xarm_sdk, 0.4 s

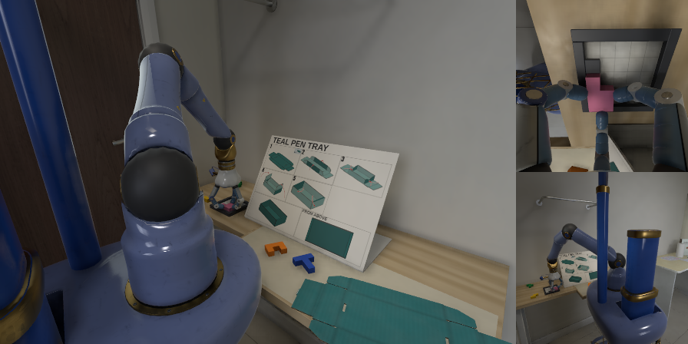R 383 381 18, 1 0 -100, 93 -36 1, 35, tips 0 -29 133, 21 13 133, -19 11 132. Base. Camera -40 -386 439, 55 77 -32, 80 -59 -3
arm.set_servo_cartesian([383.5, 381.3, 18.3, 179.4, -0.1, 69.1])
arm.set_gripper_position(209)
arm.move_thumb(0.0, -29.3, 133.2)
arm.move_index(21.5, 12.8, 133.0)
arm.move_middle(-19.1, 11.1, 132.4)
base.move(0.0, 0.0, 0.0)

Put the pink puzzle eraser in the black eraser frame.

arm.set_servo_cartesian([383.4, 380.6, 16.0, 179.4, -0.2, 69.2])
arm.set_gripper_position(119)
arm.move_thumb(0.0, -21.4, 129.2)
arm.move_index(15.4, 5.0, 128.9)
arm.move_middle(-17.4, 8.7, 131.2)
